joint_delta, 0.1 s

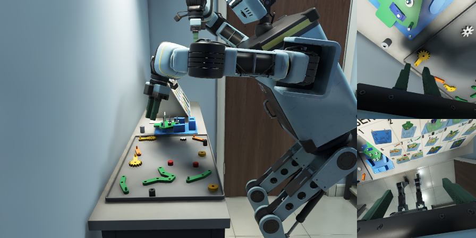R joints 158 40 -87 107 -54 105 -107, 398 -170 1145, 0 0 -100, 0 -100 0, 110. L joints 128 30 -97 99 79 -90 -76, 570 160 909, 25 18 -95, -59 81 0, 27. Torso joints 356. Base. Camera 406 1185 1181, 6 -96 -27, -100 -5 -3

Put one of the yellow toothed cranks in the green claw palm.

L483546480521428569359500 B500500500
